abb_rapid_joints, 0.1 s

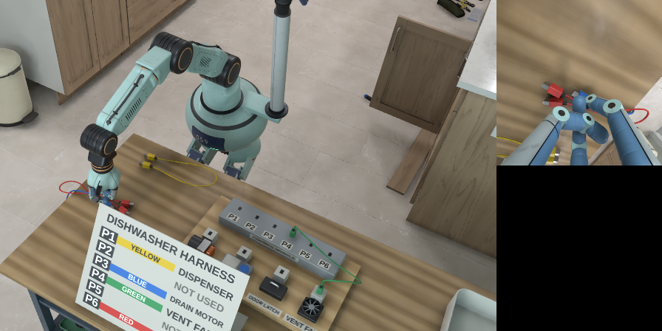R joints 2 35 65 0 68 94, 596 -22 48, 1 -1 -100, -10 -99 1, 13, tips 0 28 101, 1 1 141, 11 -7 126. Torso joints 152. Base. Camera 1374 736 1333, -64 -26 -72, -46 88 9
MoveAbsJ [1.9,35.0,64.9,-0.4,68.4,94.0], vmax, fine, tool0;
g_MoveTo 12.8;
Set_thumb [0.0,28.4,101.4];
Set_index [1.2,1.5,140.6];
Set_middle [11.1,-6.6,126.0];
Set_torso [151.7];
Set_base [0.0,0.0,0.0];

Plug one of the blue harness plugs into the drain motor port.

MoveAbsJ [11.1,36.2,63.7,20.0,73.4,78.8], vmax, fine, tool0;
g_MoveTo 13.2;
Set_thumb [0.0,28.1,102.3];
Set_index [-1.2,-1.0,138.7];
Set_middle [13.1,-6.1,125.0];
Set_base [0.0,0.2,0.0];
